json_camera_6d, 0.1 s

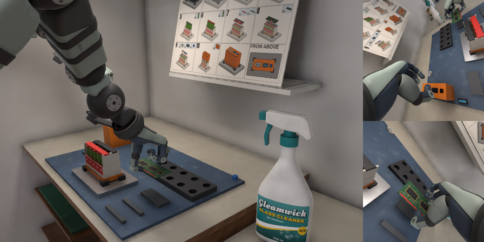R -70 109 698, 2 96 28, 79 -19 59, 24, tips 13 14 91, 14 64 91, 6 37 55, -8 35 49. L -251 -81 984, 3 96 28, -98 -2 17, 10, tips 15 -23 91, 14 -55 92, 5 -36 63, -8 -34 55. Base. Camera 378, -2 -96 -28
{"right": {"position": [-0.070, 0.109, 0.698], "rotation": [-0.616, -0.208, 0.759, 0.787, -0.189, 0.587], "gripper": 0.024, "thumb": [0.013, 0.014, 0.091], "index": [0.014, 0.064, 0.091], "middle": [0.006, 0.037, 0.055], "ring": [-0.008, 0.035, 0.049]}, "left": {"position": [-0.251, -0.081, 0.984], "rotation": [-0.170, 0.283, -0.944, -0.985, -0.021, 0.171], "gripper": 0.010, "thumb": [0.015, -0.023, 0.091], "index": [0.014, -0.055, 0.092], "middle": [0.005, -0.036, 0.063], "ring": [-0.008, -0.034, 0.055]}, "base": [0.000, 0.000, 0.000]}

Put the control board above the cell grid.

{"right": {"position": [-0.100, 0.076, 0.711], "rotation": [-0.621, -0.206, 0.756, 0.784, -0.189, 0.592], "gripper": 0.009, "thumb": [0.013, 0.018, 0.090], "index": [0.014, 0.061, 0.091], "middle": [0.006, 0.037, 0.055], "ring": [-0.008, 0.035, 0.048]}, "left": {"position": [-0.251, -0.081, 0.985], "rotation": [-0.170, 0.282, -0.944, -0.985, -0.020, 0.171], "gripper": 0.010, "thumb": [0.015, -0.023, 0.091], "index": [0.015, -0.055, 0.092], "middle": [0.005, -0.036, 0.063], "ring": [-0.008, -0.034, 0.055]}, "base": [0.000, 0.000, 0.000]}
